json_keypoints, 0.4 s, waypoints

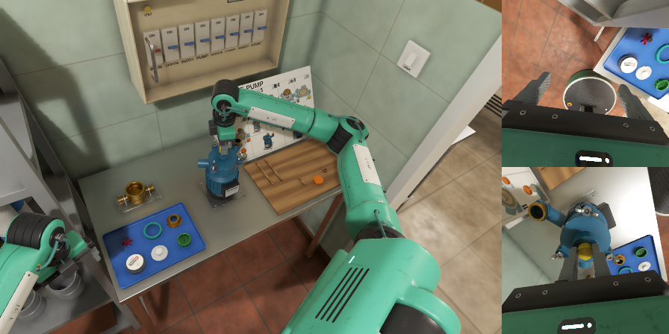R 609 -378 230, 0 0 -100, -79 61 0, 22. L 608 155 205, 0 0 -100, 0 -100 0, 110. Base. Camera 155 158 996, 34 -54 -77, -78 -62 9
{"right": {"points": [608.3, -378.0, 349.9, 625.5, -391.0, 229.9, 591.9, -365.1, 229.8]}, "left": {"points": [608.5, 155.1, 325.3, 608.4, 90.3, 205.2, 608.3, 220.3, 205.4]}, "base": [0.0, 0.0, 0.000]}

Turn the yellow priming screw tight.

{"right": {"points": [608.9, -378.2, 349.7, 608.7, -388.1, 229.7, 610.0, -368.1, 229.7]}, "left": {"points": [608.6, 155.3, 325.0, 608.4, 90.6, 204.9, 608.4, 220.6, 205.1]}, "base": [-0.1, 0.0, 0.000]}
